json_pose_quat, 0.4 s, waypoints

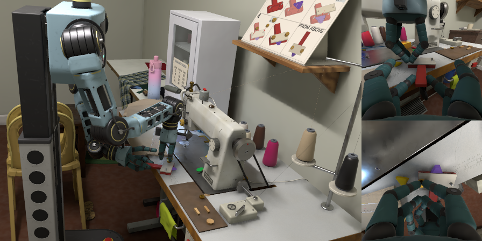R 367 -30 34, -4 1 -100, -27 -96 0, 2, tips 17 -9 128, 19 9 128, -19 6 129, -19 -6 129. L 301 -43 24, 95 -29 -8, -30 -96 0, 112, tips 19 70 129, 19 -59 132, -19 -19 131, -19 16 130. Base. Camera 178 -1288 738, 17 90 -39, 99 -15 8
{"right": {"position": [0.367, -0.030, 0.034], "rotation": [0.003, -0.990, 0.136, 0.019], "gripper": 0.002, "thumb": [0.017, -0.009, 0.128], "index": [0.019, 0.009, 0.128], "middle": [-0.019, 0.006, 0.129], "ring": [-0.019, -0.006, 0.129]}, "left": {"position": [0.301, -0.043, 0.024], "rotation": [0.100, 0.728, -0.111, 0.669], "gripper": 0.112, "thumb": [0.019, 0.070, 0.129], "index": [0.019, -0.059, 0.132], "middle": [-0.019, -0.019, 0.131], "ring": [-0.019, 0.016, 0.130]}, "base": [0.000, 0.000, 0.000]}

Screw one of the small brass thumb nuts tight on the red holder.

{"right": {"position": [0.365, -0.030, 0.044], "rotation": [0.004, -0.991, 0.134, 0.024], "gripper": 0.031, "thumb": [0.019, -0.023, 0.132], "index": [0.019, 0.023, 0.131], "middle": [-0.019, 0.021, 0.131], "ring": [-0.019, -0.021, 0.131]}, "left": {"position": [0.302, -0.043, 0.025], "rotation": [0.101, 0.728, -0.111, 0.670], "gripper": 0.111, "index": [0.019, -0.058, 0.132], "middle": [-0.019, -0.004, 0.126], "ring": [-0.019, 0.004, 0.126]}}
